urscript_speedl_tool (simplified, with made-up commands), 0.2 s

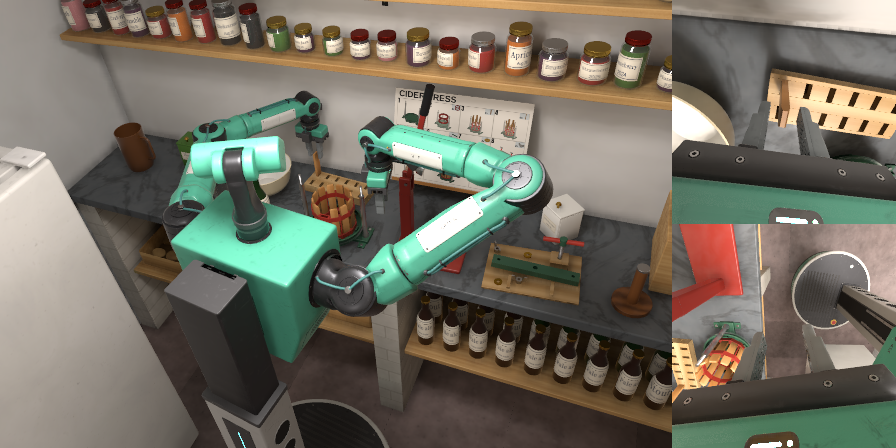R 12 981 1142, 0 100 -1, -21 -1 -98, 42. L -208 1213 1717, 0 100 1, 87 0 -49, 29. Base. Camera 1341, -7 67 74, 99 11 0

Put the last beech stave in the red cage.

right: speedl(in_tool([0.000, 0.000, 0.000, 0.00, 0.00, 0.00]), a=5)
right: rq_move(159)
left: speedl(in_tool([-0.001, 0.001, 0.000, 0.00, 0.00, 0.00]), a=5)
left: rq_move(245)
set_base([0.000, 0.000, 0.00])
